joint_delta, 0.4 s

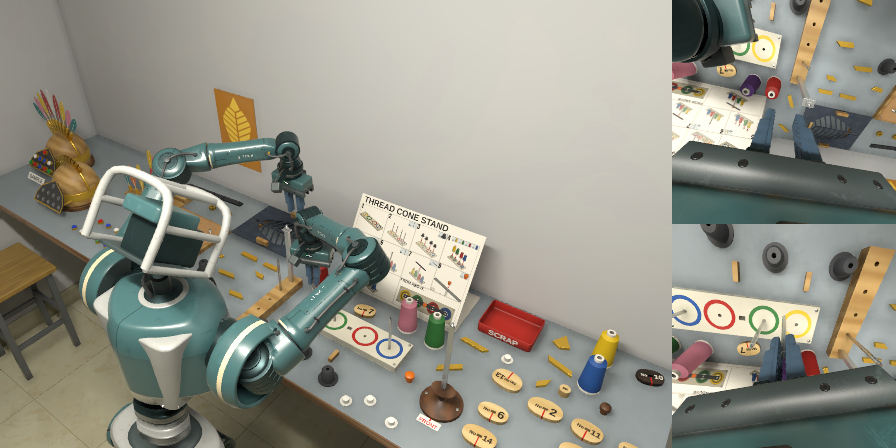R joints 114 17 -113 92 -68 75 -133, 463 -42 181, 1 0 -100, -35 94 -1, 7. L joints 125 12 -112 65 -58 91 -134, 540 73 335, 8 1 -100, 0 100 1, 25. Torso joints 410. Base. Camera -440 -798 1204, 65 49 -58, 59 -81 -2

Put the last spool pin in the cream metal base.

R503650458543464502395493 L511639416832340268668500
